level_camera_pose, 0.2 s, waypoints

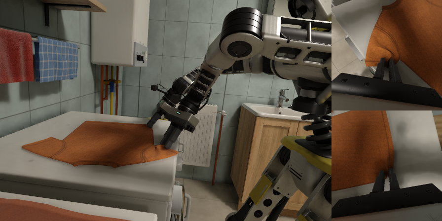R -47 253 848, -57 82 -3, -6 0 100, 13. L 21 253 638, -47 82 -33, -57 0 82, 14. Base. Camera 1120, 2 22 98, 100 -8 0
R488563462443582497494500600013 L505563410453582467443500582014 B500500500

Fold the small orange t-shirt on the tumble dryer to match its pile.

R488564461443582497494500600009 L505564410454583468443500582010
